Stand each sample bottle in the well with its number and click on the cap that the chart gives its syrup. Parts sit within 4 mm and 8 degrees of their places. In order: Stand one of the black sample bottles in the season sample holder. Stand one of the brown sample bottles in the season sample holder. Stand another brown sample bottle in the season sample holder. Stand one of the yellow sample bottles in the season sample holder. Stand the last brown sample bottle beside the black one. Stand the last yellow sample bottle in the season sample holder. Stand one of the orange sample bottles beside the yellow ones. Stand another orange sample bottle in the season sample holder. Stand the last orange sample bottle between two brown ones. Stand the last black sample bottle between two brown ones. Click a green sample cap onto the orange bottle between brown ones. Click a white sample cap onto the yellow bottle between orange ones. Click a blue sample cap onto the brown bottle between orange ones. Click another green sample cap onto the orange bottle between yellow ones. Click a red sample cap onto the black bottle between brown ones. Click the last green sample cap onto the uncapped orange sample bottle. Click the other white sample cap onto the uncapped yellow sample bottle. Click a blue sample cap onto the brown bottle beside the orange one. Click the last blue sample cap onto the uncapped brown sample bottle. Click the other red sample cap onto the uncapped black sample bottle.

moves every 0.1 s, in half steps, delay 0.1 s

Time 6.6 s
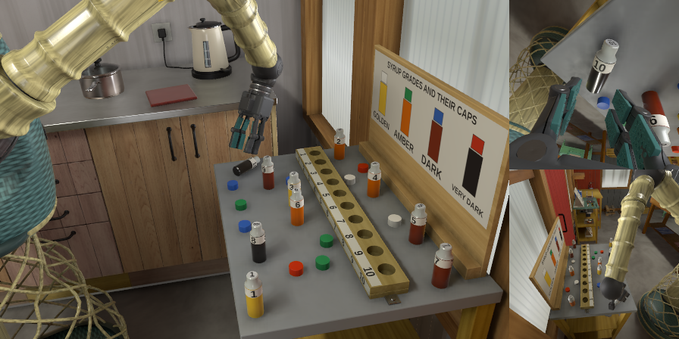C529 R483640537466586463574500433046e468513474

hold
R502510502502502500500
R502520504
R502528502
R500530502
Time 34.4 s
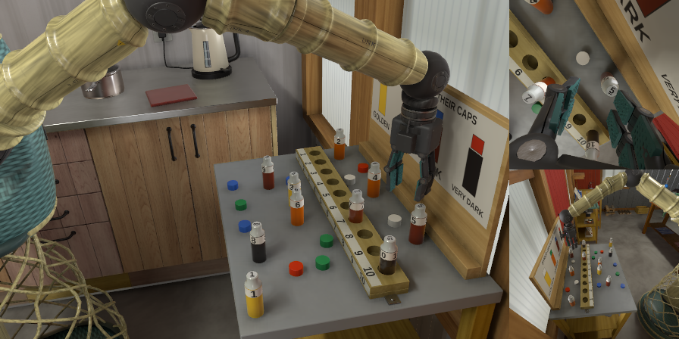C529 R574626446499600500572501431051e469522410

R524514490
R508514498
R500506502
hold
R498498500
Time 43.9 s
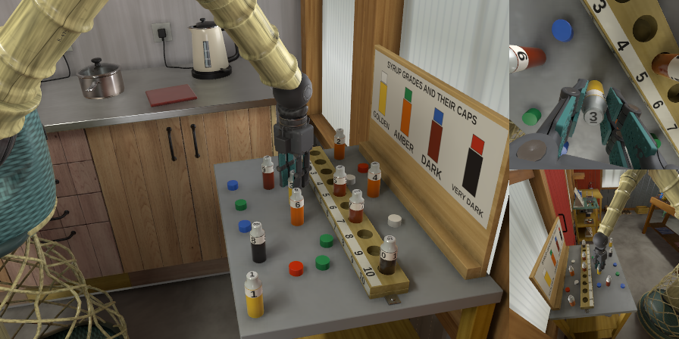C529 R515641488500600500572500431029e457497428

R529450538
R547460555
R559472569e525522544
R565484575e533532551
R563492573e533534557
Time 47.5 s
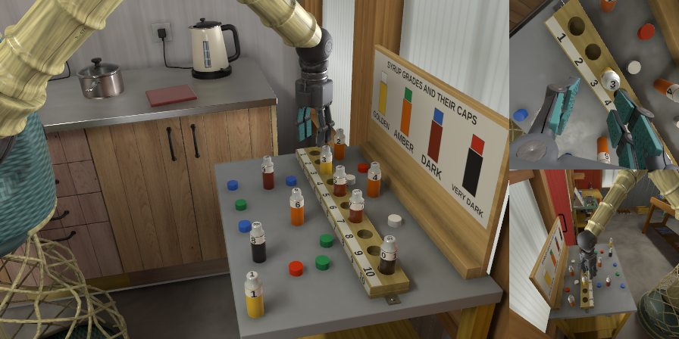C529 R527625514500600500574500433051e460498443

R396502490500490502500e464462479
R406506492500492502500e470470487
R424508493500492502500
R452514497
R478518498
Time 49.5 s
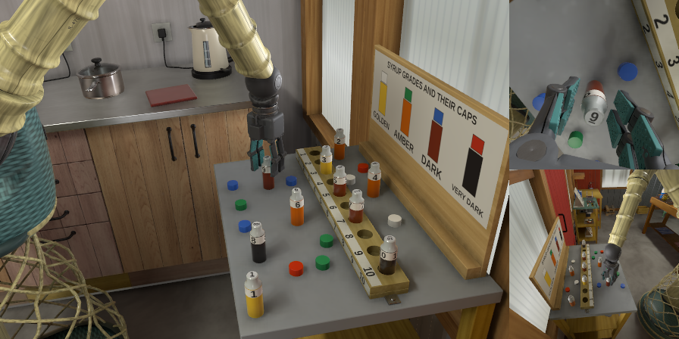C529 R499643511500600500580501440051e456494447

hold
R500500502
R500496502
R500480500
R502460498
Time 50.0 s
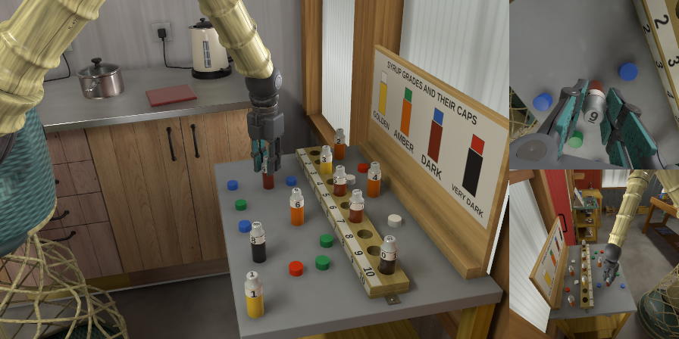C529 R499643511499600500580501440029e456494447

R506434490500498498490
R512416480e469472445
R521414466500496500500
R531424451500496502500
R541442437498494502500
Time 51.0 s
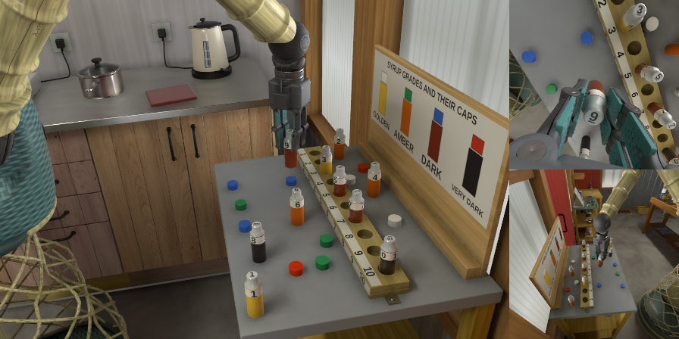C529 R516615484499600501585501448028e447492411

R555514413498492500500
R555518415500492500500
R555522415500492498500e511538450
R555522413498492498500e511540452
R553522415498492498500e511540458
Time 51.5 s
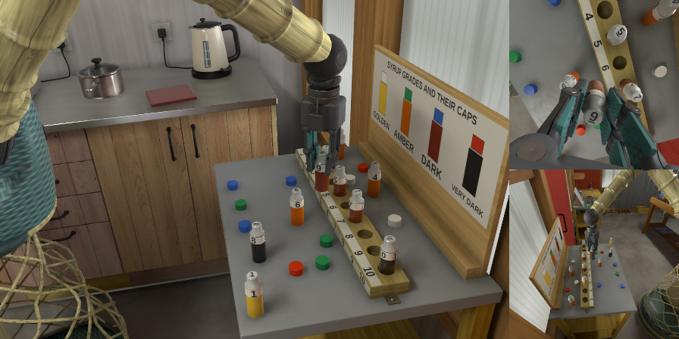C529 R530619463499600501589501454028e449500399

R553524417500492498500e511542460
R553526417500492500500e511544464
R553528417498492500500e513544468
R545528427498494498500e514540474
R535526443498496498500e512534480
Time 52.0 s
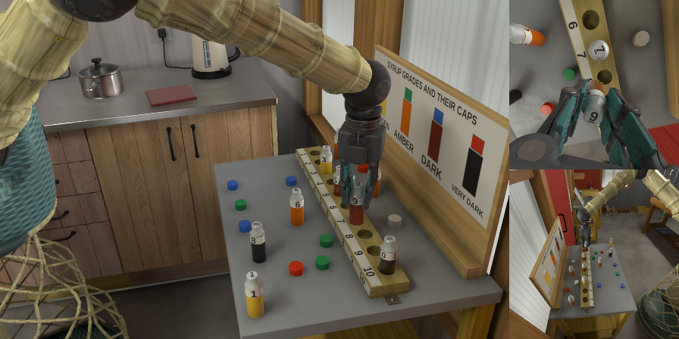C529 R546627437499600500592501461028e453514386

R523520464500496498500e510524488
R514516480e508516494
R504508494e504508500
Re502504500
hold
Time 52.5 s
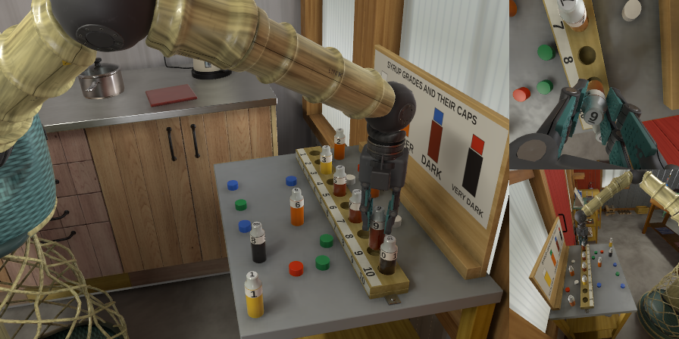C529 R551633429500600500593501463028e455518385

hold
hold
hold
R500510498
R500522498
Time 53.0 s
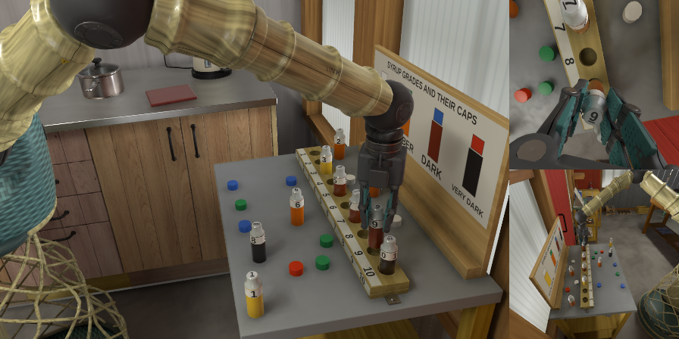C529 R550632430500600500593500463028e455518385

R498526500
R498524502
R498522502
R498520502
R498510500
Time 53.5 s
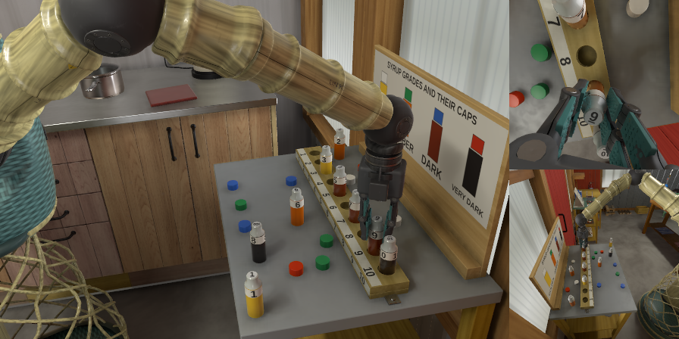C529 R550639430500600500593500463028e457521385

R498502500
R498502500
hold
R500498502500500500500
hold
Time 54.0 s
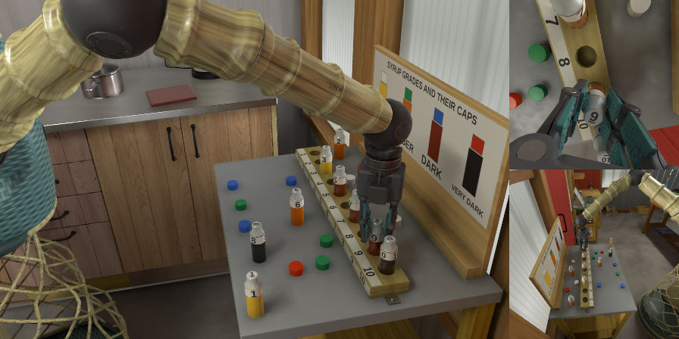C529 R550640430500600500593500463028e457521385

hold
R498498500
R498498500500500500511
hold
hold
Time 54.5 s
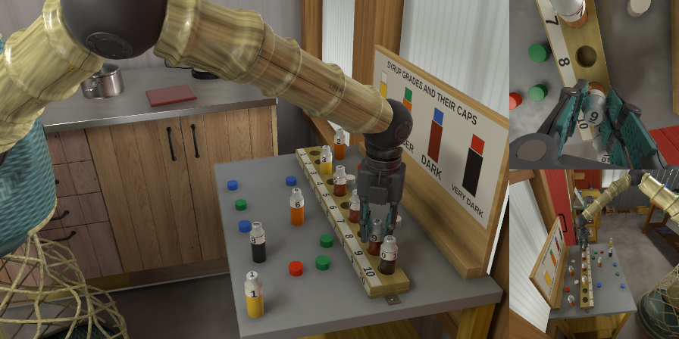C529 R550640430500600501593500463035e457521385

hold
hold
R498482502498500500500
R498462500
R496444500
R490438498500500500511
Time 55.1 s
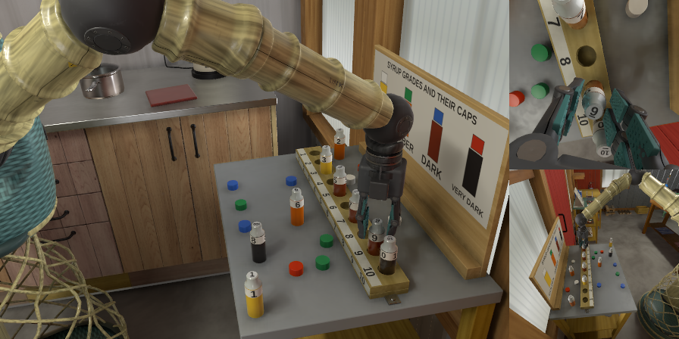C529 R550635429500600500593500463040e455518385

R472448488500502500500e466474475
R448464475500504500500e451474459
R423478463500504500500e437470449
R407484458500506500500e427466447
R407490460500506502500e434452473
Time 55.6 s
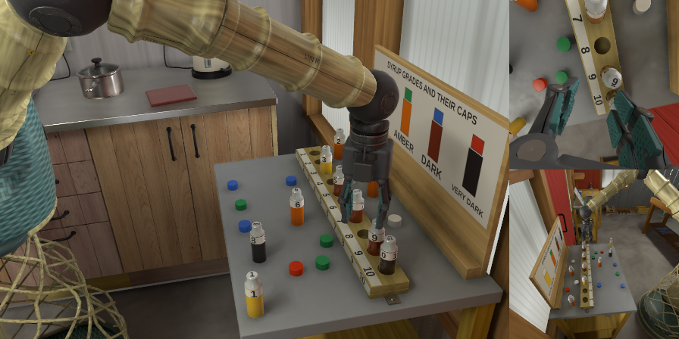C529 R540625424500600500592500461051e444511377

R415494463498504502500e442434507
R421496467498504502500e453412549
R417498465498504502500e457398583
R413496461498506502500e460402597
R405498458498506500500e459416591
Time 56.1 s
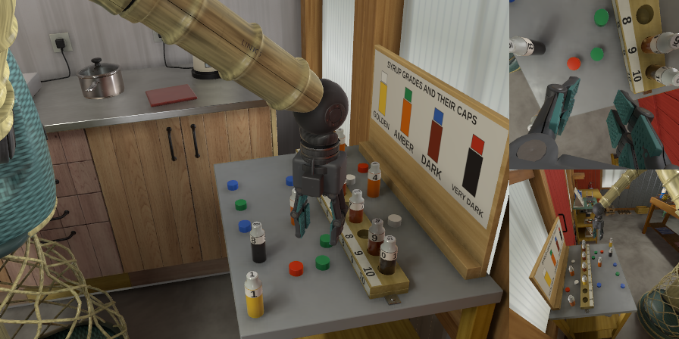C529 R517624414500600500590500457051e429491383

R401502456498506500500e461430581
R409508456500506502500e471450565
R425516457500506502500e479468548
R447520469e493482536
R466516485e507490532
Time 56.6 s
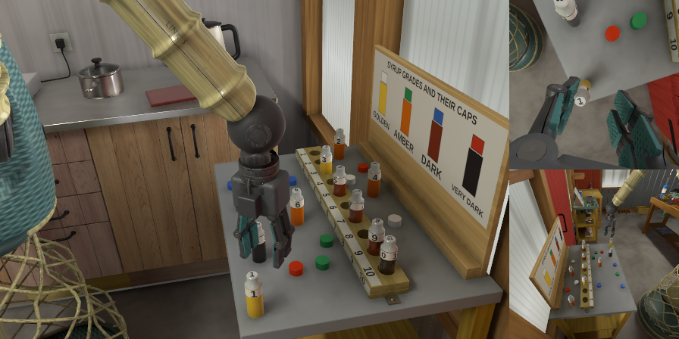C529 R493626402501600500588500452051e419474402

R482508496e512496524
hold
R500502500
hold
hold
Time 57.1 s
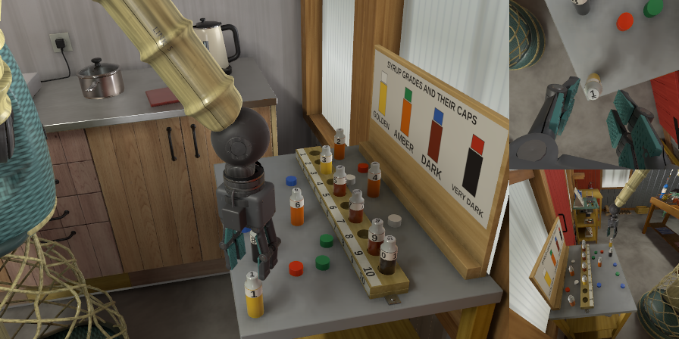C529 R488628400500600500588500452051e420473407

R498514502e516506510
R498534502e534514521
R498552502e546522515
R500558500e548530501
R498550500
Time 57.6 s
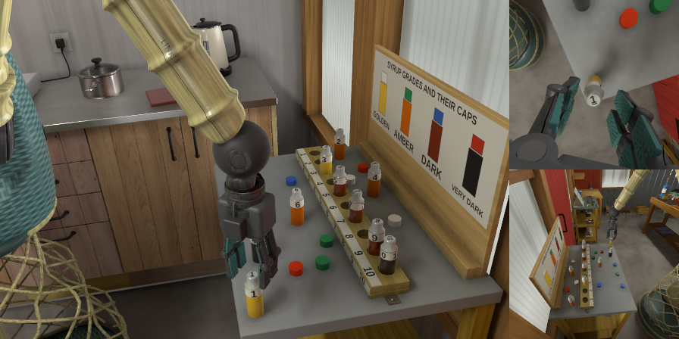C529 R488635400500600500588500452051e426476409

R498536500
R498518502
hold
hold
R498498500500500500471
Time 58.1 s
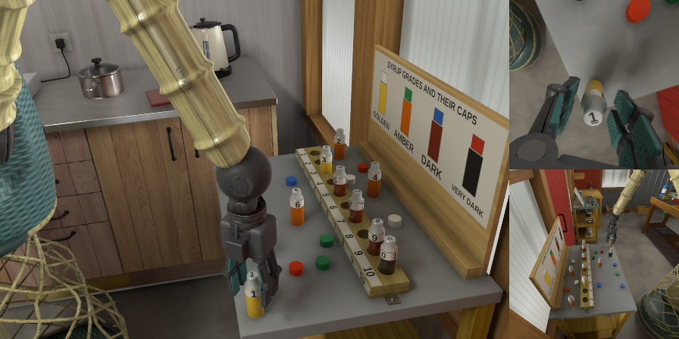C529 R488644400500600500588500452051e432480408

hold
R500500502
hold
R500492502
R500474502
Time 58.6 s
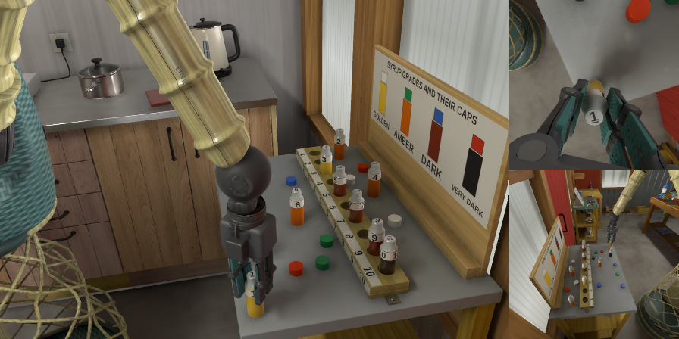C529 R488644400500600500588500452029e433480409

R502450508500500500490
R504424520
R509414534
R515418552
R521430568
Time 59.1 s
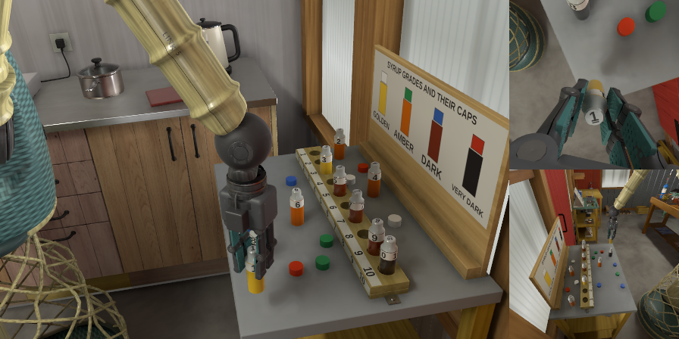C529 R489629404500600500588500452029e423472413

R527444584
R530458594
R532470599
R532480601
R534488603
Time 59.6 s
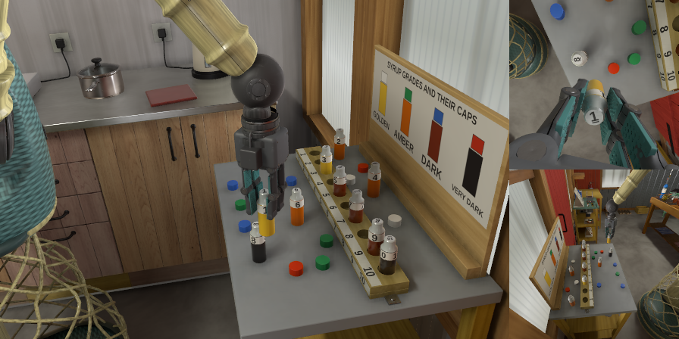C529 R497615426499600499588500452029e419467428

R534494603
R532500603
R532504603
R532508603e529516568
R534510603
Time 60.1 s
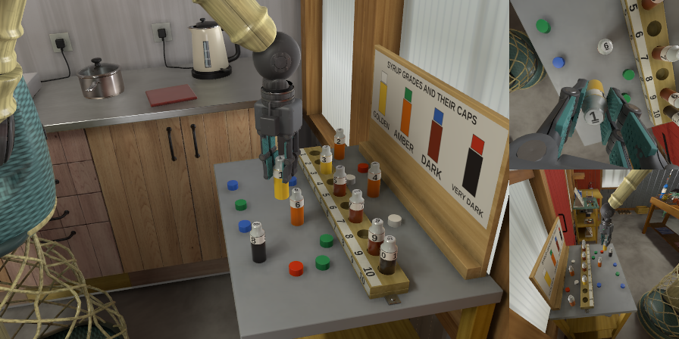C529 R506614454499600499588500452029e425468445

R534514605
R532516603
R532516601
R534516601
R534516601
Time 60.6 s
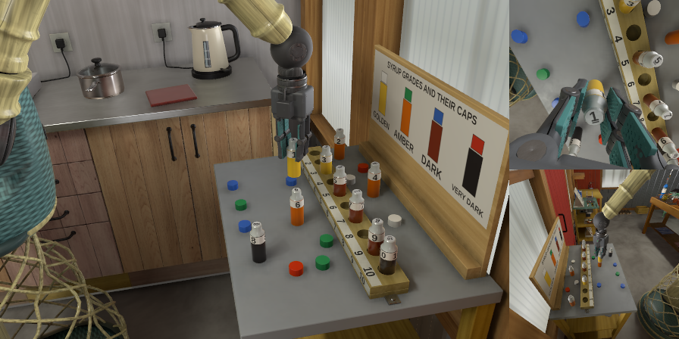C529 R515617483499600499588500452029e433475464

R534518601
R534518601
R534518601
R532520601e521544566
R532522601e519546568
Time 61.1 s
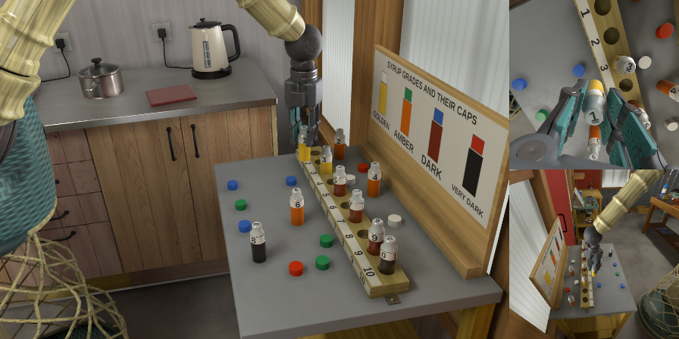C529 R524622510499600499588500452029e440484481

R532522601
R532522595
R527524584
R523522568
R515520544
